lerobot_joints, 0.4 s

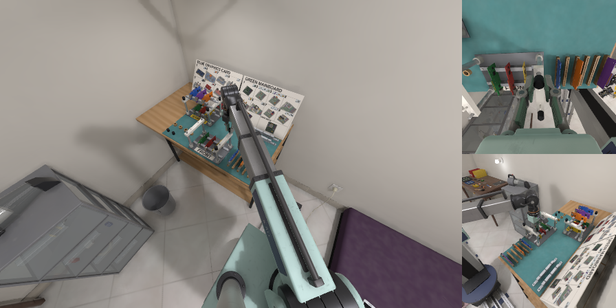R joints -50 96 139 137 0 -96 50, 525 558 183, 0 0 -100, 0 -100 0, 18. Torso joints 647. Base. Camera 15 210 826, 47 32 -82, 56 -83 0
{"j1.pos": -49.6, "j2.pos": 95.7, "j3.pos": 138.8, "j4.pos": 137.2, "j5.pos": 0.0, "j6.pos": -95.6, "j7.pos": 49.5, "grip.pos": 19, "t1.pos": 647.1, "forward.pos": 0.0, "left.pos": 0.0, "turn_left.pos": 0.0}

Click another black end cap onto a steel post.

{"j1.pos": -49.6, "j2.pos": 94.7, "j3.pos": 138.5, "j4.pos": 136.9, "j5.pos": 0.0, "j6.pos": -94.6, "j7.pos": 49.5, "grip.pos": 10, "t1.pos": 647.1, "forward.pos": 0.1, "left.pos": -0.2, "turn_left.pos": 0.0}
